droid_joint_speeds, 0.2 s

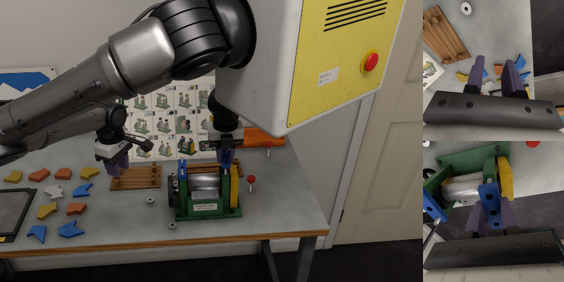R joints 50 16 -105 120 44 -90 -39, 230 4 198, 1 0 -100, -53 -85 0, 24. L joints 47 57 -86 114 54 -71 91, 372 273 190, 0 0 -100, -48 88 0, 30. Torso joints 703. Base. Camera -422 521 830, 66 -48 -57, -59 -81 -1

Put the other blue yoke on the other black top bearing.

[-0.03, 0.01, -0.05, -0.11, -0.05, 0.11, -0.10, 1.00, 0.00, 0.00, 0.00, 0.00, 0.00, 0.00, 0.00, 0.69, 0.000, 0.000, 0.000, 0.00]
